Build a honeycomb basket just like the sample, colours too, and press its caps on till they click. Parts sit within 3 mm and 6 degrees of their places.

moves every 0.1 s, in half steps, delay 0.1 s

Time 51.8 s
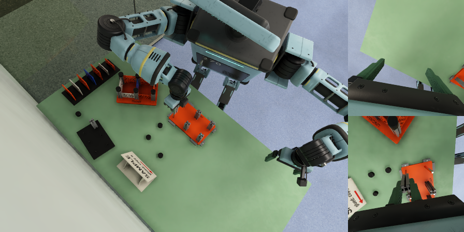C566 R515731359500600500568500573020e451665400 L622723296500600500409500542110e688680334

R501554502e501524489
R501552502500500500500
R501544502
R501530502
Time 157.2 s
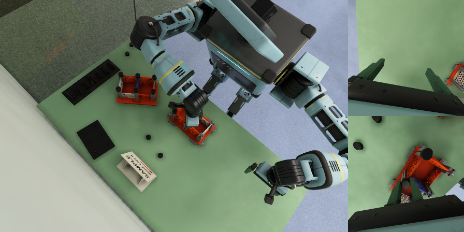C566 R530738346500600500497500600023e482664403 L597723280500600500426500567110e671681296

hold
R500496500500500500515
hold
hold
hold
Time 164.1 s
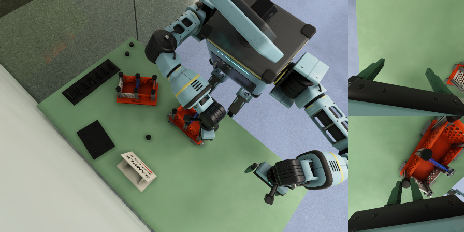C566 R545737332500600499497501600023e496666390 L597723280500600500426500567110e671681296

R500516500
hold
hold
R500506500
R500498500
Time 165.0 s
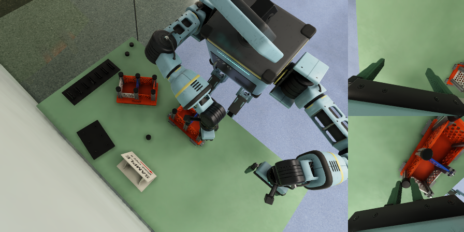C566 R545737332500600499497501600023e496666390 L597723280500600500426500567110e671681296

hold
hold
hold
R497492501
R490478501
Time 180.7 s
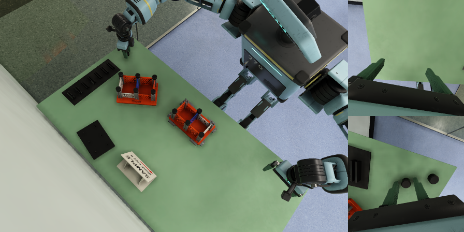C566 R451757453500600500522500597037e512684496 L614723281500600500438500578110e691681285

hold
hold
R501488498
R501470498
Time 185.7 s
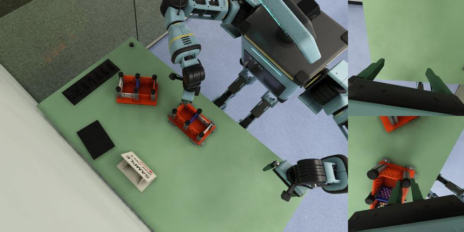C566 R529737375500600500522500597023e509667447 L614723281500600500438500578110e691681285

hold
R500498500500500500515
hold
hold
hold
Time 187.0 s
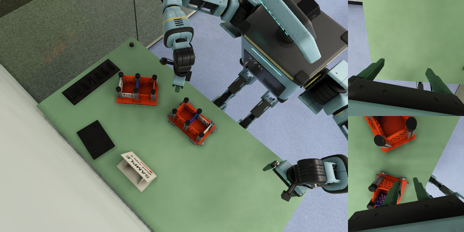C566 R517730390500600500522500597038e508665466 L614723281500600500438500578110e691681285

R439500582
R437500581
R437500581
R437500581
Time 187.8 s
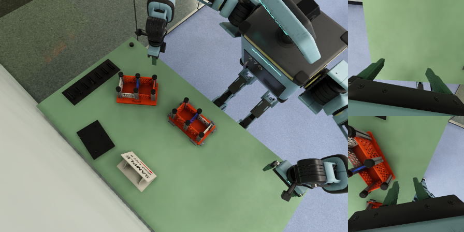C566 R487729428500600499522501598038e515674502 L614723281500600500438500578110e691681285

R437500581
R437500581
R437502581
R439508582e513506519
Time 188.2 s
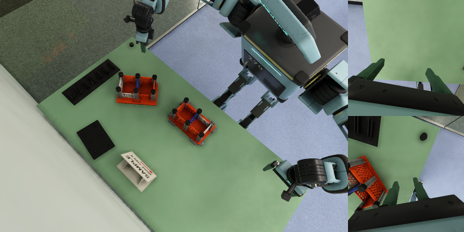C566 R475729444500600499522501598038e519678508 L614723281500600500438500578110e691681285

R440518580
R441530577
R450550567
R461568553
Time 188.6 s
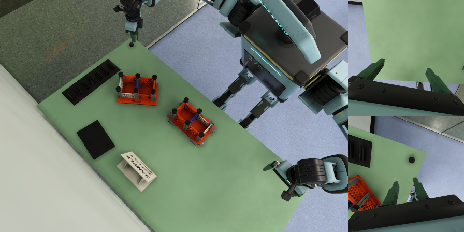C566 R461735464500600499522501598038e521681512 L614723281500600500438500578110e691681285

R474570534
R487554514
R497532503
R500514500
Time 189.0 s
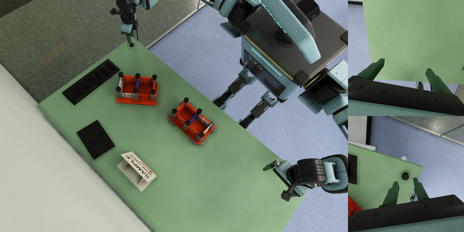C566 R456748470500600499522500598038e520683511 L614723281500600500438500578110e691681285

R500506500
hold
hold
hold
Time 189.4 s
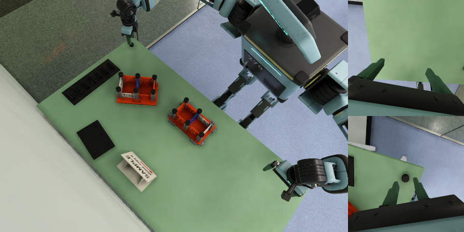C566 R456749470500600500522500597038e520683511 L614723281500600500438500578110e691681285

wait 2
R501516498
R502532496502500501500
R501538498
R500534500
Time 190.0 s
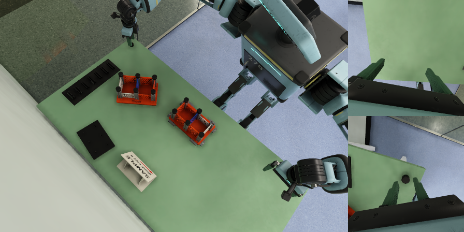C566 R456752470500600500522500597038e520684511 L614723281500600500438500578110e691681285

R500520500
hold
hold
hold
hold
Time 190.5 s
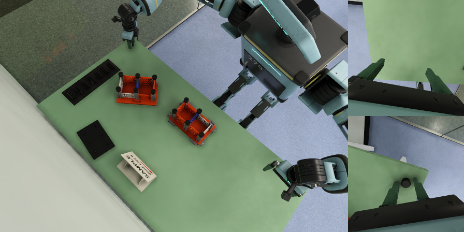C566 R456757470500600500522500597038e519685510 L614723281500600500438500578110e691681285

R500500500500500500462
hold
hold
hold
R500488500
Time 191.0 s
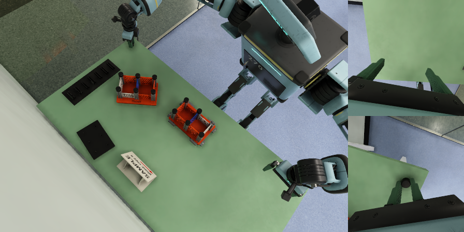C566 R456757470500600500522500597023e519685510 L614723281500600500438500578110e691681285

R501468498
R511446485e505486509
R526430468e505482509
R539430452e505484502
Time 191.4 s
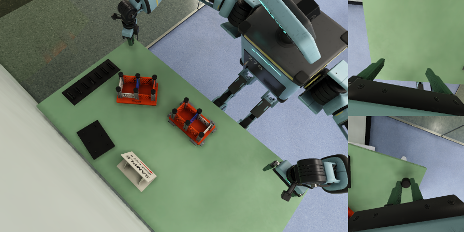C566 R457750468500600500522500597023e520683511 L614723281500600500438500578110e691681285

R552442438e503486499
R558454430e498486495
R562464425e492488488
R564472421e489488482
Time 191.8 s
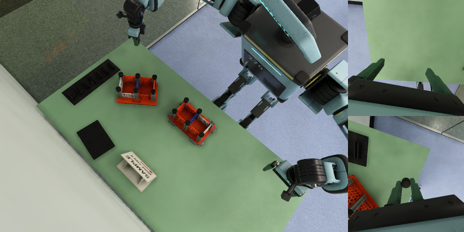C566 R469736454499600501522500597023e520679511 L614723281500600500438500578110e691681285

R565480420e487482476
R567484420e485478471
R568488419
R567490420
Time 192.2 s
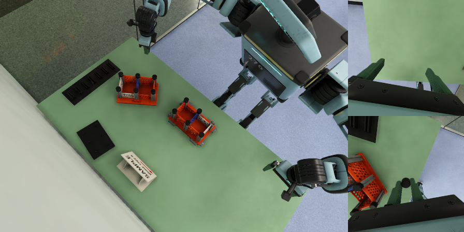C566 R482732438499600501522499598023e517676506 L614723281500600500438500578110e691681285

R567492420
R568496419498500499500
R568498419e480472438
R567498420
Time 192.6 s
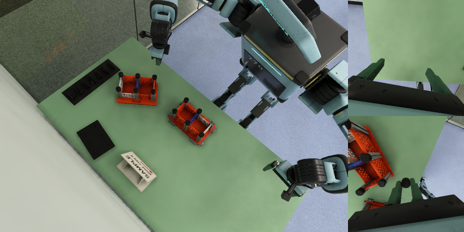C566 R499730418499600501522500597023e511670492 L614723281500600500438500578110e691681285

R567498420
R568500419
R566500418e489480414
R567502420e495478410
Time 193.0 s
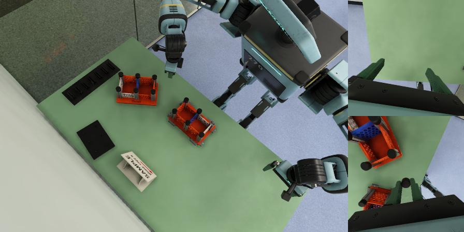C566 R513730400499600501522499597023e508666474 L614723281500600500438500578110e691681285

R567502420e499482410
R567500420e504486408
R567500420e510490406
R568502419498500499500e515490408
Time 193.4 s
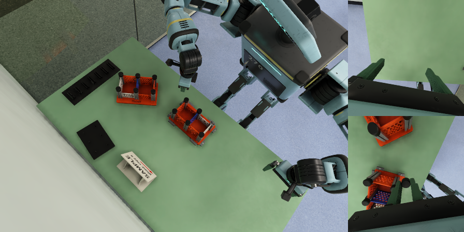C566 R528730383499600501522499597023e509662453 L614723281500600500438500578110e691681285

R568502419
R567504420
R565502420
R565504420
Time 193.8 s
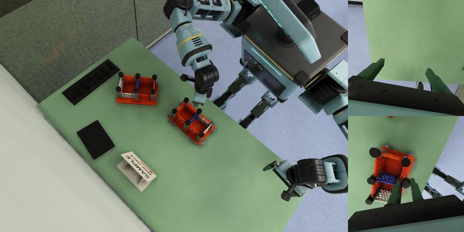C566 R541731367500600501522499597023e513662437 L614723281500600500438500578110e691681285

R567506420e547500411
R557508432
R542508451
R524506471
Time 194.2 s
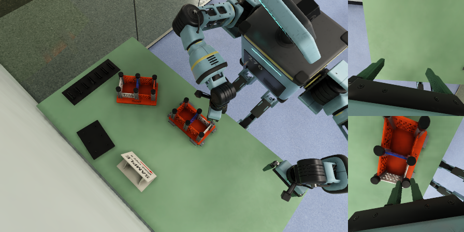C566 R555732350500600501522499597023e522663418 L614723281500600500438500578110e691681285

R509506489
hold
hold
hold
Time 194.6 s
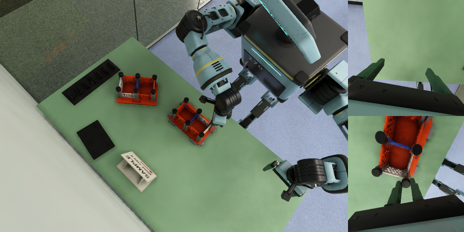C566 R559733346500600500522500597023e525664414 L614723281500600500438500578110e691681285

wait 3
R499504502
R499510502501500498500
R499514502
R500514500
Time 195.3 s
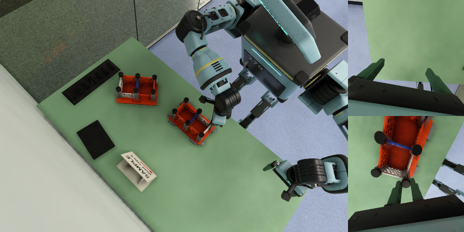C566 R558735347501600501522499597023e524665414 L614723281500600500438500578110e691681285

R500512500
R500514500
R500516500
R500516500
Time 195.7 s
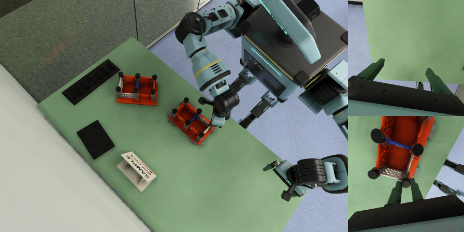C566 R558737347501600500522499597023e524666414 L615723281500600500438500578110e691681285

hold
R497516501
hold
hold
R497506501
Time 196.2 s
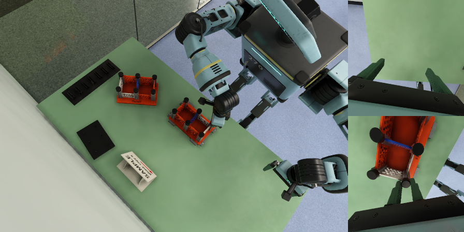C566 R559737347501600500522500597023e524666414 L615723281500600500438500578110e691681285

R497500501
R497498501
hold
hold
R498498499502500501515
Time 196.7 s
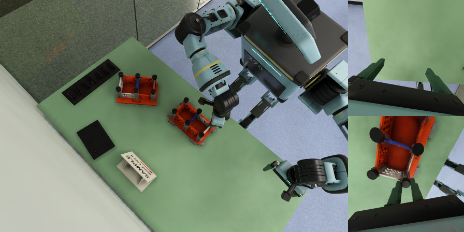C566 R559737347501600500522500597023e524666414 L614723281500600500438500578110e691681285

hold
R500498500500500500500
hold
R500488500
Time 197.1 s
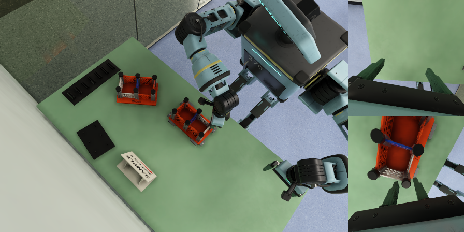C566 R558737347500600501522499597038e524666414 L614723281500600500438500578110e691681285

R500468500
R497444507
R488422521
R477416540e487450549
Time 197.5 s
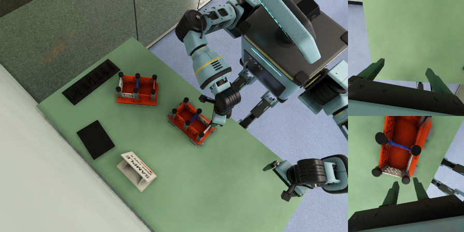C566 R558728348500600500522500597038e524661417 L614723281500600500438500578110e691681285

R468426560
R469446563
R476466548
R485482528
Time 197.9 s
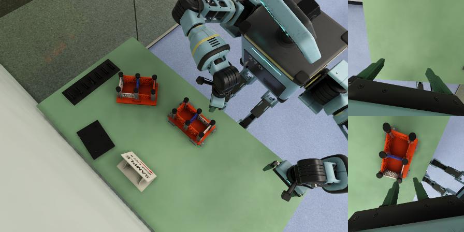C566 R552713360500600500522500597038e519654430 L614723281500600500438500578110e691681285

hold
R499500502
hold
hold
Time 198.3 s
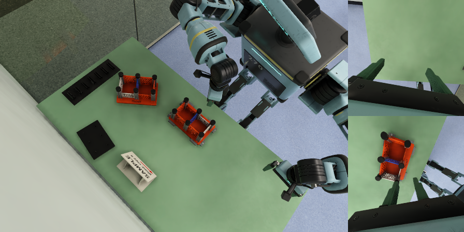C566 R551712362501600500522499597038e518653432 L614723281500600500438500578110e691681285

hold
hold
hold
hold
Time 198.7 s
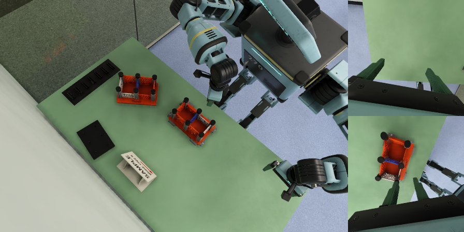C566 R550712362500600501522499597038e518653432 L614723281500600500438500578110e691681285

hold
hold
hold
hold
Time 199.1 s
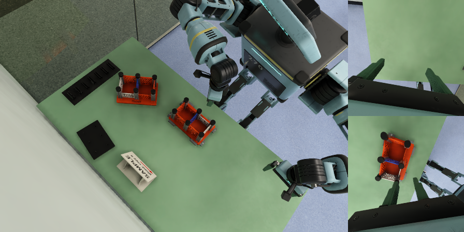C566 R550712362500600501522499597038e518653432 L614723281500600500438500578110e691681285

done
